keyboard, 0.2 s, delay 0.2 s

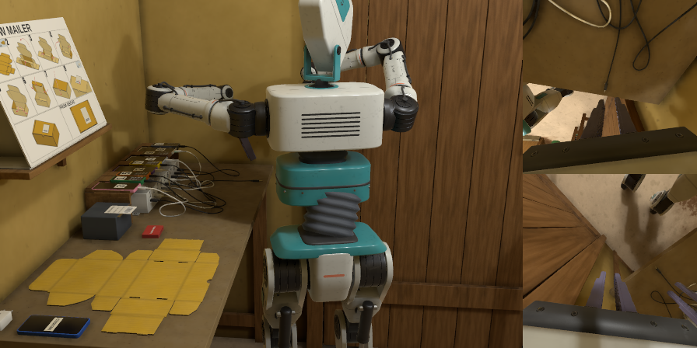R 149 550 2169, -10 98 16, -85 0 -53, 20. L -48 601 2095, 37 92 10, -26 0 97, 25. Base. Camera 703, 0 31 95, 100 2 0

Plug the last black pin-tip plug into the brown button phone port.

L> d3 f8 s1 e5 j1
